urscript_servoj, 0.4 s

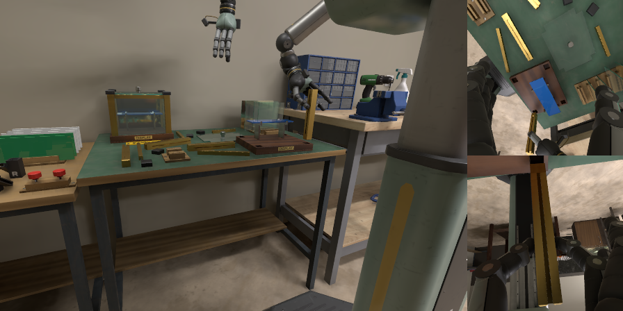R joints 100 10 -137 80 -69 56 -120, 412 -144 962, -69 -2 -73, -2 -100 4, 17, tips 0 -19 144, 23 78 145, 0 16 146, -23 78 145. L joints 123 13 -129 79 -67 35 -60, 621 137 1138, 2 4 -100, 84 -54 -1, 126, tips 0 76 145, 23 -74 147, 0 -74 147, -23 -74 147. Torso joints 826. Base. Camera -308 513 1027, 87 -40 -29, -41 -91 3
servoj([1.7457, 0.1685, -2.3927, 1.3998, -1.2095, 0.9830, -2.0912]) # right
rq_move(220) # right
set_thumb([0.000, -0.019, 0.144]) # right
set_index([0.023, 0.078, 0.145]) # right
set_middle([0.000, 0.016, 0.146]) # right
set_ring([-0.023, 0.078, 0.145]) # right
servoj([2.1413, 0.2252, -2.2564, 1.3818, -1.1710, 0.6075, -1.0508]) # left
rq_move(0) # left
set_thumb([0.000, 0.076, 0.145]) # left
set_index([0.023, -0.074, 0.147]) # left
set_middle([0.000, -0.074, 0.147]) # left
set_ring([-0.023, -0.074, 0.147]) # left
set_torso([0.826])
set_base([0.000, 0.000, 0.0000])

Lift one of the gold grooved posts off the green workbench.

servoj([1.7398, 0.1670, -2.3940, 1.3957, -1.2066, 0.9804, -2.0908]) # right
rq_move(250) # right
set_thumb([0.000, 0.000, 0.136]) # right
set_middle([0.000, -0.014, 0.131]) # right
set_ring([-0.023, -0.073, 0.147]) # left
set_base([0.000, 0.000, -0.0004])
